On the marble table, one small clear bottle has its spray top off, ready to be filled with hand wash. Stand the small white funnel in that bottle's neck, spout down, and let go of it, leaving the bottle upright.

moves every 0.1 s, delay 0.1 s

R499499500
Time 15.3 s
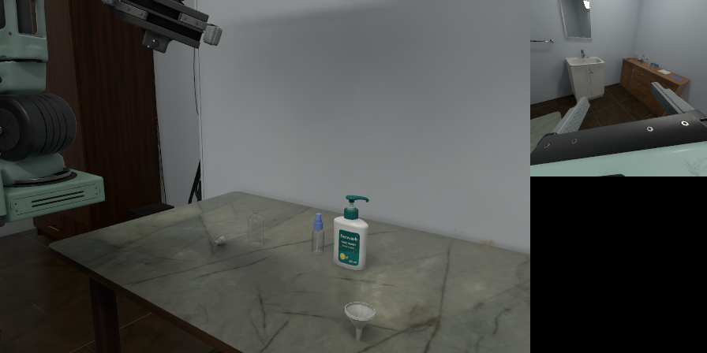C512 R474478374524514404410467472110e392419446

R501501501
R504505503501499500500
R510511506502498501500
R516518509504496502500
R522528513506494503500
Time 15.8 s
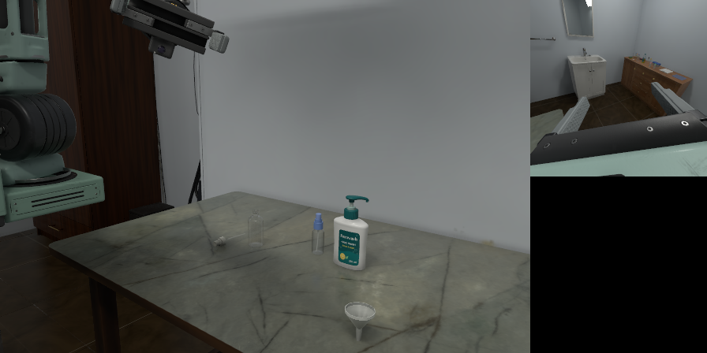C512 R478482376526517405411466469110e396419445

R527536517508492504500
R531544520511490506500
R532547522513488507493
R531549522514487507500
R529548521514487507486
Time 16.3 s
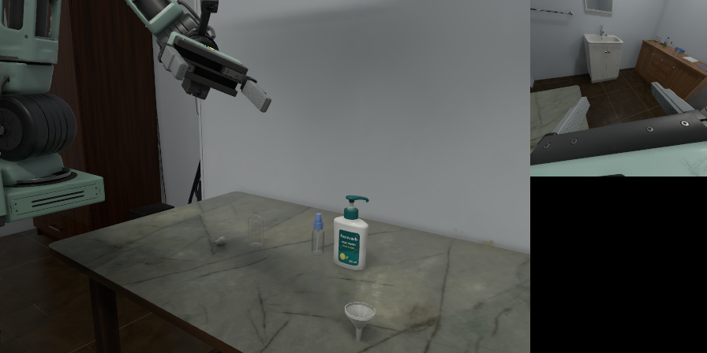C512 R493503386539536416421466448110e410421442

R526546520514487507500
R524544519515487507492
R524544518515486507500
R523544518515486507494
R523544518514487507500e527511486
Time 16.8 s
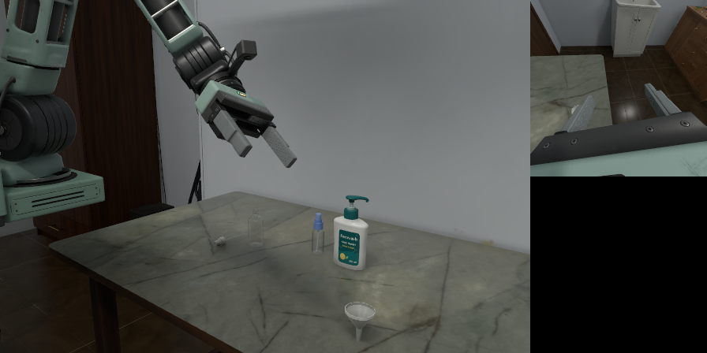C512 R506526395550560438440473425082e423424439

R522543519514487507500e529513483
R523545518514487507500
R524547519514486507500
R526549518514487507500
R527550518514487507497
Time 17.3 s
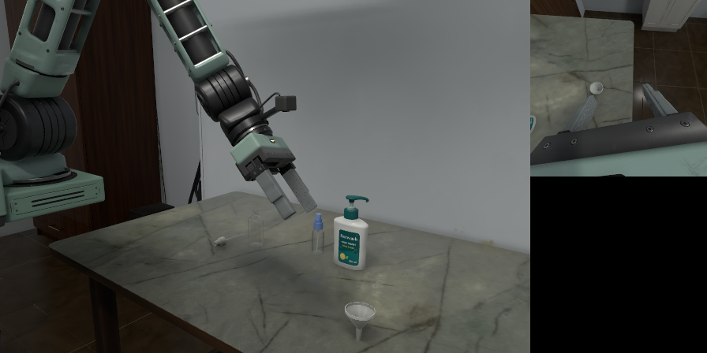C512 R518549404552578466461487409082e439433430

R527549515512488506500
R527548514511490505500
R525543511508493504500
R522535508505496502500
R518526504
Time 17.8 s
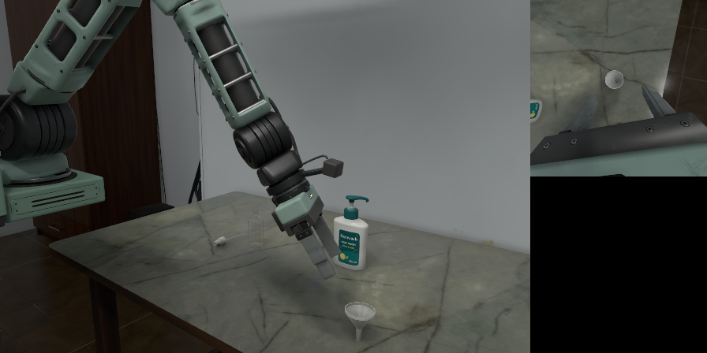C512 R531572410549586487476499403079e457449420

R514519501501499500500
R509512500
R505507500
R503504500
hold
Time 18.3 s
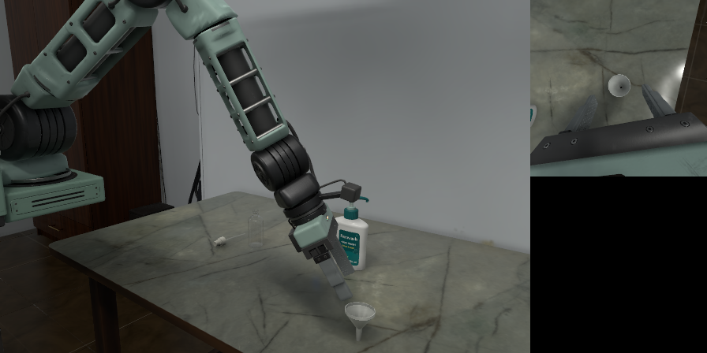C512 R536579410548587488476500403079e462456418

R500500500
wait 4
R499498500
R498497500
hold
hold
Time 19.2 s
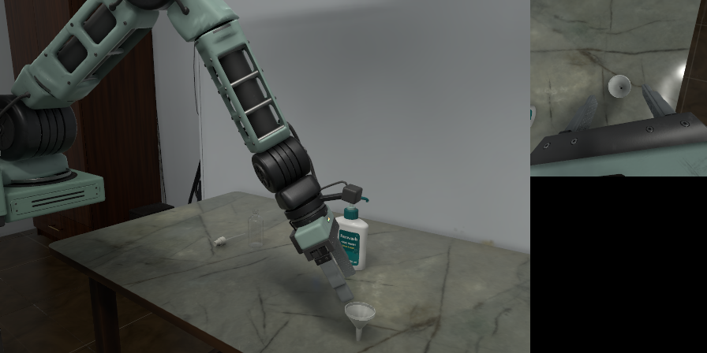C512 R536579410549587488476500403079e462456418

hold
R500502500
R502507500
R505514498
R508519498500500499493
R509521498
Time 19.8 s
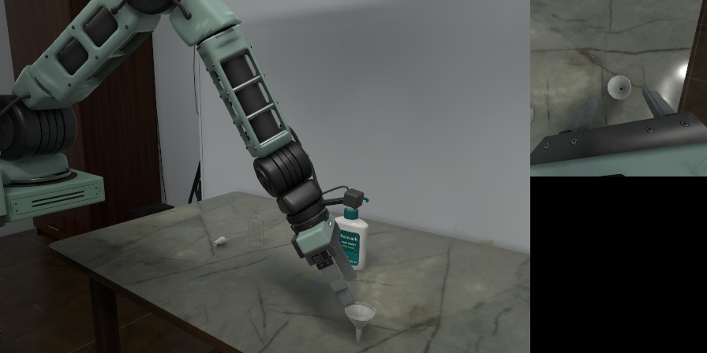C512 R538583410548587488476500403079e465461415

R509520498500500499489
R508517498
R507513498
R505508499
R503505499
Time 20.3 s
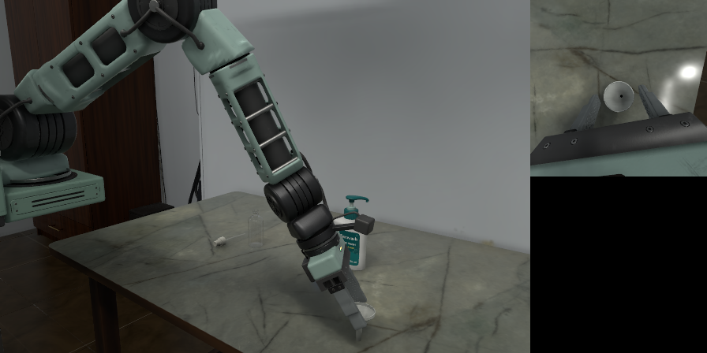C512 R542592409549586488476500403068e469469412

R501502499
hold
R499499500
R499499501500500500478
hold
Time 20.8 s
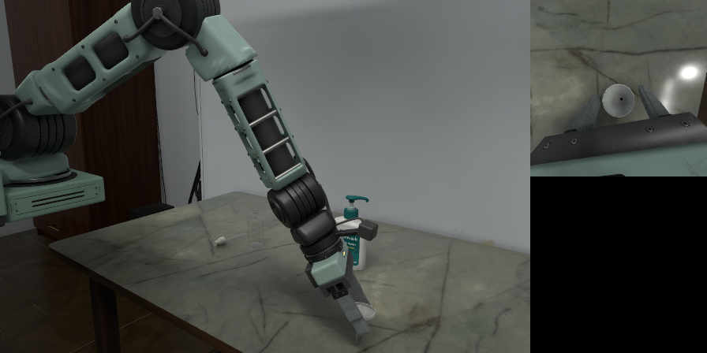C512 R543593409549586488476500403068e470470412

hold
hold
hold
hold
R499498500
R499495500
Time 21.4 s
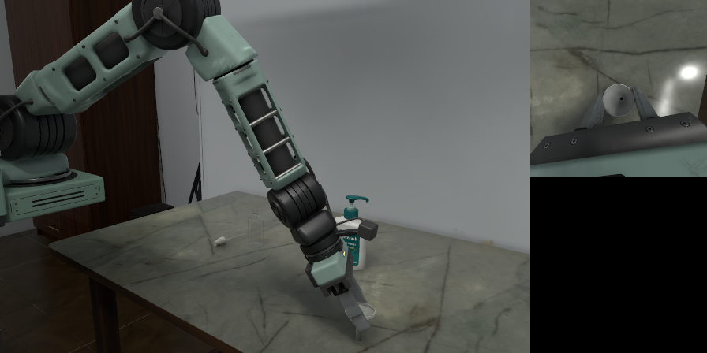C512 R543593409549586488476500403047e470470412

R499491500
R499484501
R498477502
R497470504
R496466506
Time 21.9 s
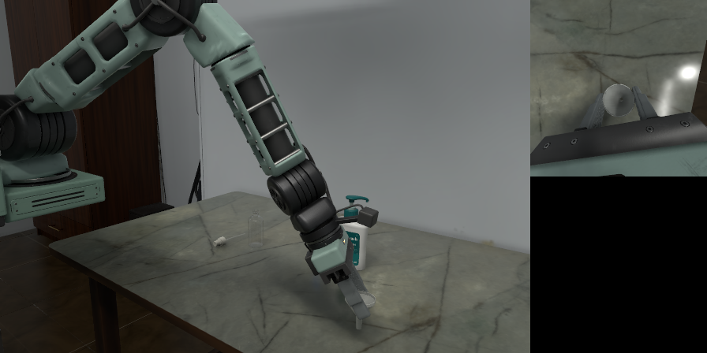C512 R543585409549586488476500403047e467463417

R496468508
R495474508
R496483507
R497488505
R498494503
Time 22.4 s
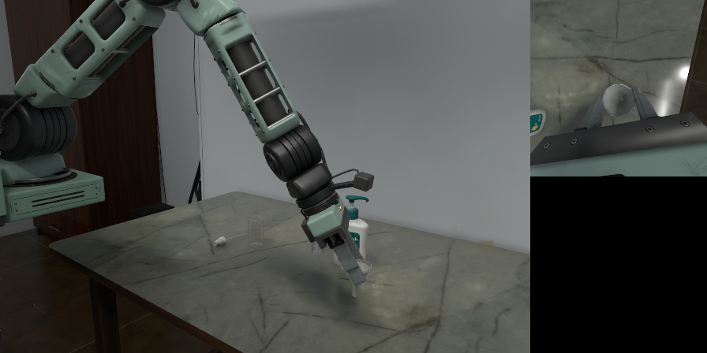C512 R541574413549586488476500403047e463454427

R498496502
hold
hold
hold
R497496504500499500500
R495493509
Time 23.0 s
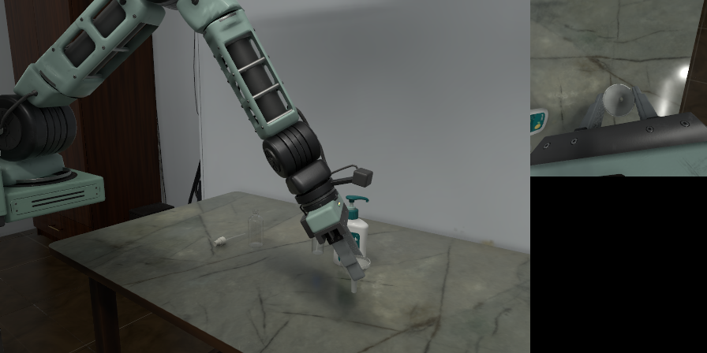C512 R541573413549586488476500403047e463453429

R491489518500498500500
R488485526500496500500
R483482537500494500500
R480481544500492500500
R477481552500490500500
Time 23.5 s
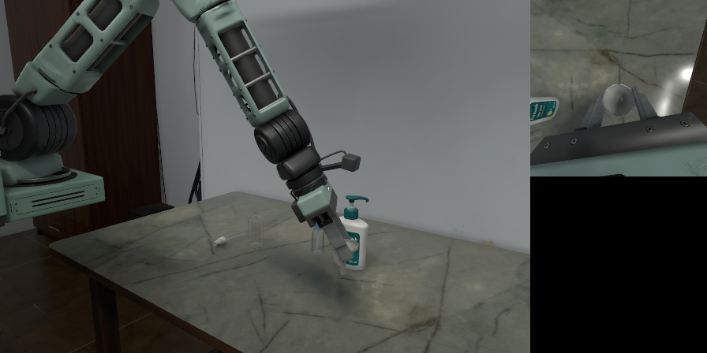C512 R536567426550586491483500402047e457445435

R475483555500488500500
R475486556500487500500
R475488556501486500500
R475489558501486500500
R474490558501486500500
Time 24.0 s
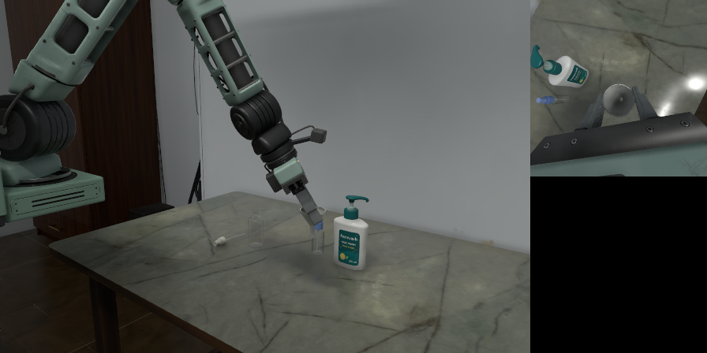C512 R525560453551586502504501400047e448438440

R474493559500486500500
R474494557500486500500
R474496557500487500500
R474497557501487500500
R473500557501488500500
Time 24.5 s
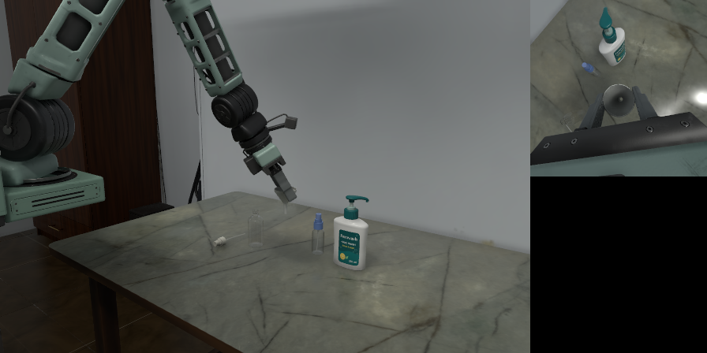C512 R512557482549586514527501404047e444435450

R474502556501489500500
R475504554500491500500
R478506549500493500500
R481508540
R485508531
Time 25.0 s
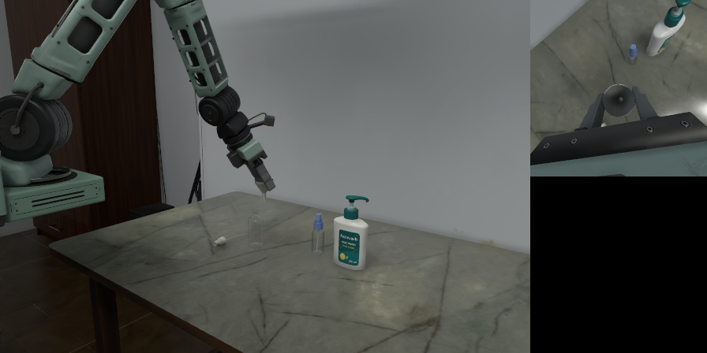C512 R501560508546586522542501409047e446437461

R489508523
R492507517
R495506510
R496503507
R498502503
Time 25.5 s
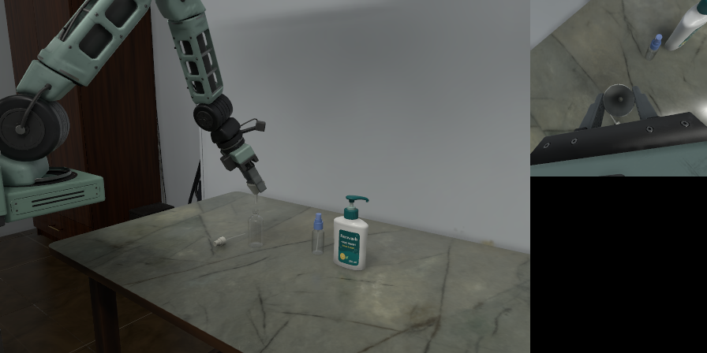C512 R497564517546586522542501409047e448440466

hold
R499499500
hold
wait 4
R499501499
R500504499
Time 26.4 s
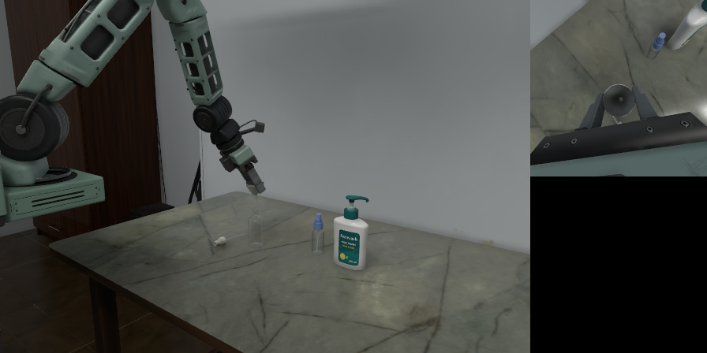C512 R497564518546586522542501409047e449441466

R500505500
R500505500
R499504500
R499505500
R498504500
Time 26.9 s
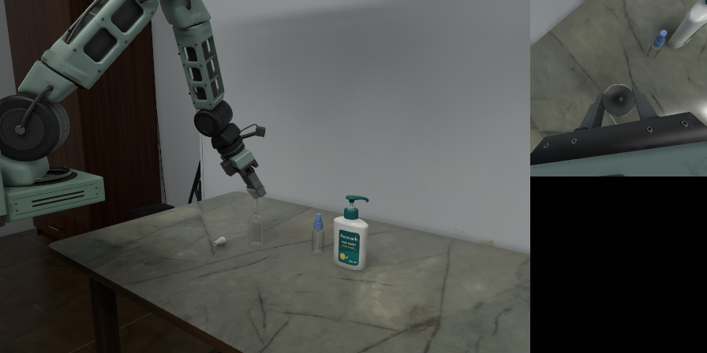C512 R497567518546586522542501409047e452443466

R499505500
R499505499
R499505499
R499504499
R499504500
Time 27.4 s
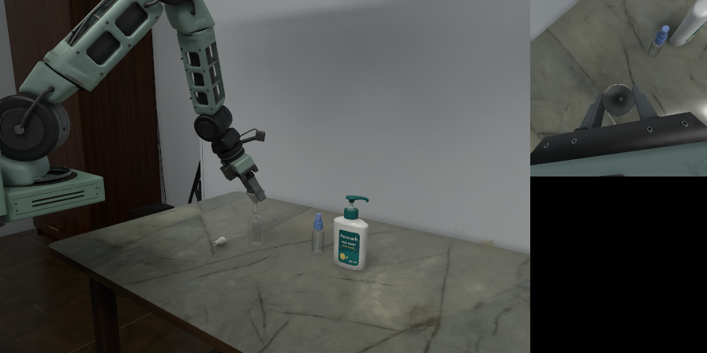C512 R497570518546586522542501409047e454445466

R499504500
R499505500
R499505500
R499505500
R499504500
